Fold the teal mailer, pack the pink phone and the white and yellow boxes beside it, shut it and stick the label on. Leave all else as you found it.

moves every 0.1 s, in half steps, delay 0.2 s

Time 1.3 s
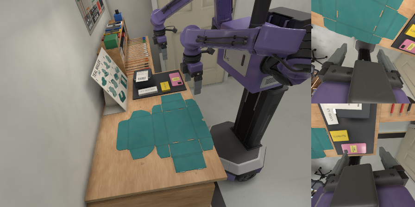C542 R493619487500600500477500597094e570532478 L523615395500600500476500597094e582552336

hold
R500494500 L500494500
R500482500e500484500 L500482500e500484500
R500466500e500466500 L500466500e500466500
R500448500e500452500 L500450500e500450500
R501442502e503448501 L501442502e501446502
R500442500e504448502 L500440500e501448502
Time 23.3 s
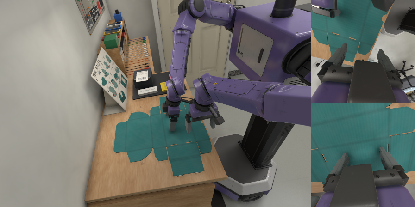C542 R493659383480598498490500599094e530548440 L525641355495600500598505518094e568554289

R497502488
R497502485
R497502485
R497502488
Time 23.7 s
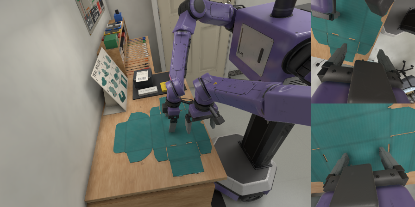C542 R492659381480598498490500599094e530549439 L525641355495600500598505518094e568554289

hold
hold
hold
hold
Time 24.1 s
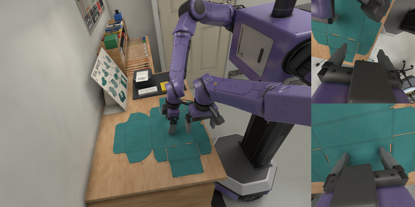C542 R492659380480598498490500599094e530550438 L525641355495600500598505518094e568554289

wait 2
R500494500 L502526503
R501488504 L504554509e477524506
R507488524501502502500 L505574511e467534512
R514496546503502501500 L505572511500502500500e467534515
R513508544 L504558509e475526512
R507518524 L503544505e481520511
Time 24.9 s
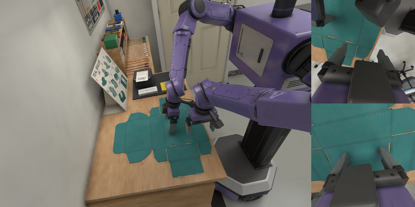C542 R493658382479598498490500600094e531547440 L525651356495600500598505518094e563558291

R502526506 L498530501e489516505
R500528500 L496522498
R500530500
hold
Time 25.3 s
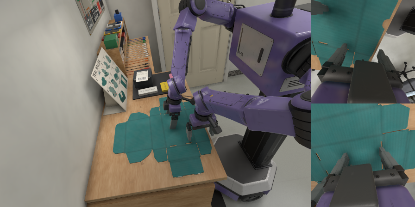C542 R494659387479598498490500600094e530546441 L526658357495600499598505518094e560561293

hold
hold
hold
hold
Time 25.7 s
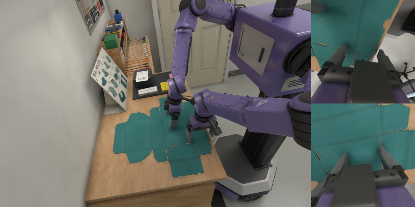C542 R494659387479598498490500600094e530546441 L526659357494600500598506518094e560562293

hold
L492504498
L491504497
hold
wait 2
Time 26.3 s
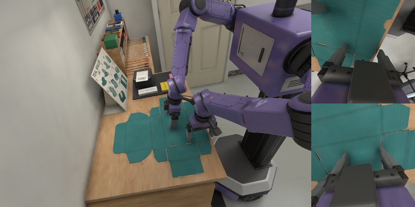C542 R494659387479598498490500600094e530546441 L525659357495600500598505518094e560562293

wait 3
L494506499
R500528500 L492512498
L489512498
L486506497
L481506496
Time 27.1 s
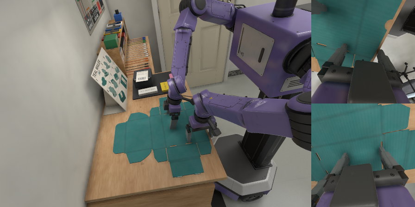C542 R494659387479598498490500600094e530546441 L525660357495600499598505518094e560562293

L478504496
L479504497
L479504497
L479504497
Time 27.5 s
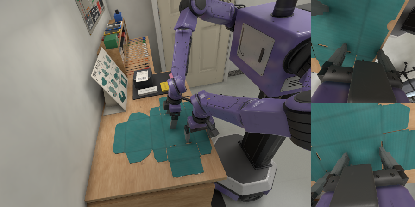C542 R494659387479598498490500600094e530546441 L523660357496600500598504517094e559562294

hold
L481502496503498505500
L482498498508498504500
L482496498516498506500
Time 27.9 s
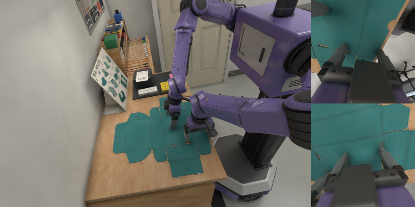C542 R494659387478598498491500600094e530546441 L523660357497600501599503517094e559562294

L483496500523498506500
L481494501527502511500
L482490502527506515500e553528460
L482488505521510520500e549526465
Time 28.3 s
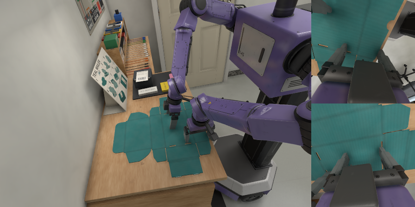C542 R494659387479598498491500600094e530546441 L523660357495599512599503516094e564565289

L482488505515510522500
L482488505510510522500
L483488504510510522500
L483486504506508523500
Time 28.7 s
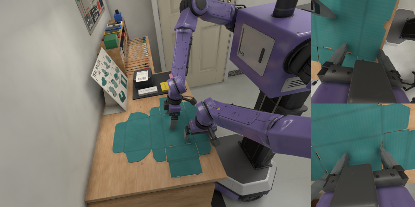C542 R494659387478598498491500600094e531547441 L522658358485596522599513509094e572569283

L483486504502506525500
L483486504498506526500
L486484505496506527500
L486480505493500529500
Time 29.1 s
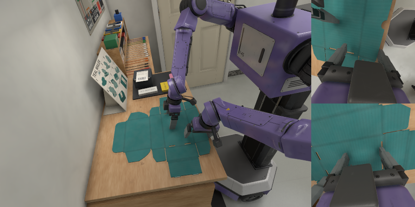C542 R494659387478598498492500600094e531546441 L522655358474593525596526504094e577570281

L485476503488494529500
L481474501483486521500
L476476497478480507500
L473482496481482493500
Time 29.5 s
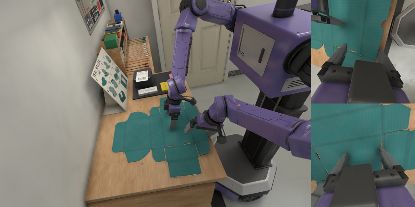C542 R494659387478598498492500600094e531546441 L521651358459590515591541504094e578570280

R503528501503498498500 L472490497484486487500
L472494497487490485500
L469494497487490485500e455480533
L461492495492492477500
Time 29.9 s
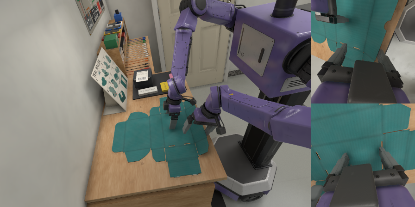C542 R494659387478598498492500600094e531546440 L519649358466594503594534507094e569564286

L449492493496494469500
L435494493500496464500
L425498493501498466500
L422506492502500477500e459510535
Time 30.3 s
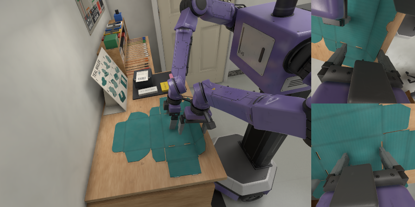C542 R494659387478598498492500600094e531546440 L513647357485599499598515509094e562560292

L425514493
L434524491
L440534493
L449542493
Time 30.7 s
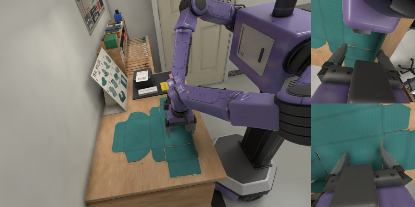C542 R494659387478598498492500600094e531546440 L500649356496600500600504509094e555562298

L461546492
L474536493
hold
hold
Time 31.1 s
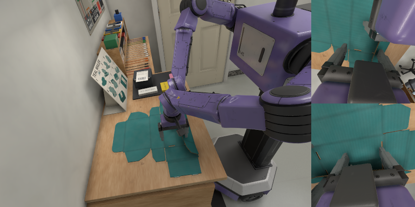C542 R494659387477597498492500600094e531547440 L496652356497600500600503508094e551565301

hold
hold
hold
hold
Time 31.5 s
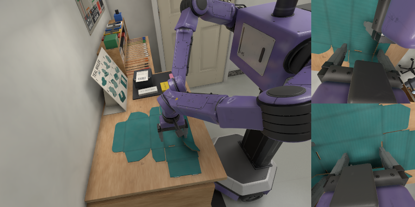C542 R494659387478597498492500600094e531546440 L496653356498600500600502508094e551566302

hold
hold
hold
hold
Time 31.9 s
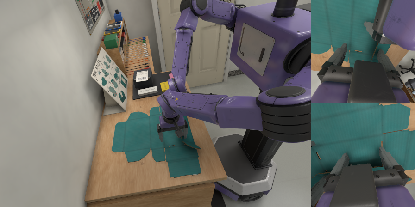C542 R494659387478597498492500600094e531546440 L495654356498600500600502508094e551566302

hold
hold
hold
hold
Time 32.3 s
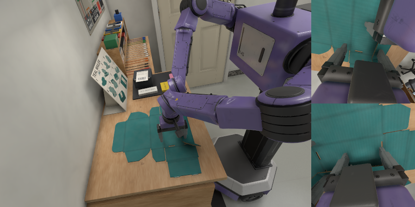C542 R494659387478598498492500600094e531546440 L495654356497600500600503509094e551566302

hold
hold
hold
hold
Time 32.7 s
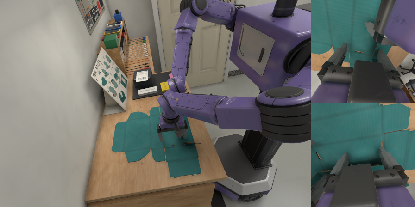C542 R494659387478598498492500600094e531546440 L495654356497600500600504509094e551566302

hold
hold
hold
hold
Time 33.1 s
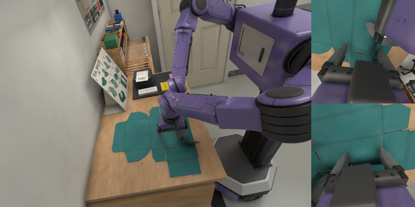C542 R494659387478598498492500600094e531546440 L495655356496600500600504509094e551566302

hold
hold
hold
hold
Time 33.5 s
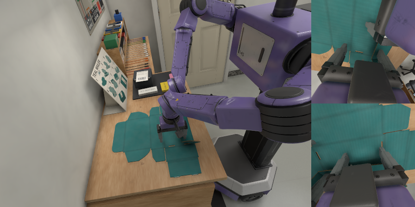C542 R494659387478598498492500600094e531546440 L495655356496600500600504509094e551566302

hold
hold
L509486496499502503500e513492487
L528464498499504503500e525480476
